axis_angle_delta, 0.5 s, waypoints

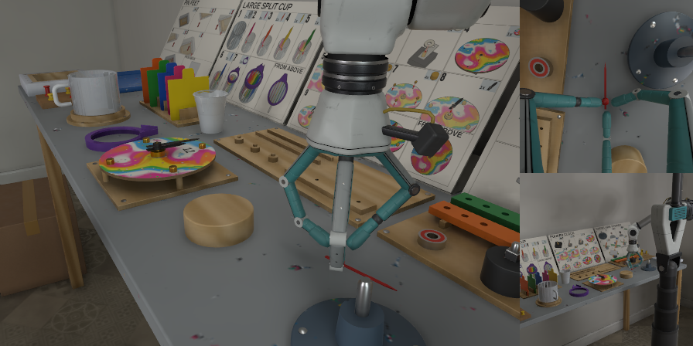R 482 -242 -2, 0 0 -100, -95 32 0, 19, tips 0 -16 167, 14 8 167, -14 9 167. Camera 179 -519 284, 53 75 -39, 82 -58 0

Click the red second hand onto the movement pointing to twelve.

position: 0.3 0.1 -1.6; rotation: 0.62 -0.54 0.57 0.6; gripper: 1.9; thumb: 0.0 0.0 0.0; index: 0.0 0.0 0.0; middle: 0.0 0.0 0.0
